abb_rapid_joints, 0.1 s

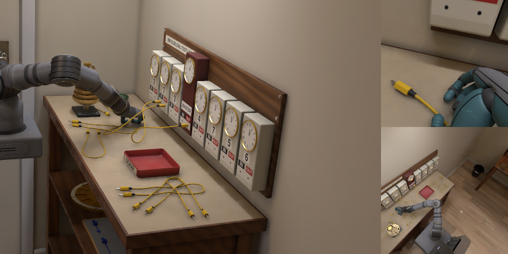R joints 55 68 67 115 49 -21 -63, 547 113 -1, 9 58 -81, 99 -15 0, 13, tips 14 22 91, 15 57 91, 6 36 61. Torso joints 533. Base. Camera -142 -1950 760, 39 86 -33, 92 -38 9
MoveAbsJ [55.1,68.2,66.7,114.5,48.9,-21.2,-63.4], vmax, fine, tool0;
g_MoveTo 12.6;
Set_thumb [14.3,21.6,90.6];
Set_index [14.6,57.4,91.4];
Set_middle [5.6,36.3,60.6];
Set_torso [533.1];
Set_base [0.0,0.0,0.0];

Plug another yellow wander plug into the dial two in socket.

g_MoveTo 13.4;
Set_thumb [14.1,21.2,90.5];
Set_index [14.3,57.6,91.4];
Set_middle [5.5,36.5,62.8];
